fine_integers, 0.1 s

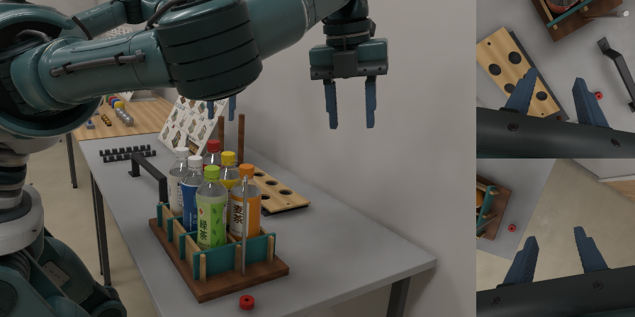R 488 -389 1112, 16 -6 -99, 64 -75 15, 46. L 475 80 1018, -4 -5 -100, -75 66 -1, 46. Base. Camera 37 -857 1262, 44 83 -33, 89 -46 2
48794,-38863,111220,28311,10572,1970,4587,47522,8005,101790,12686,-28133,510,4569,0,0,0

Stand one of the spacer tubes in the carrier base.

48808,-38871,111210,28308,10570,1963,4587,50482,14215,101291,12108,-29578,-336,4569,-19,-12,3
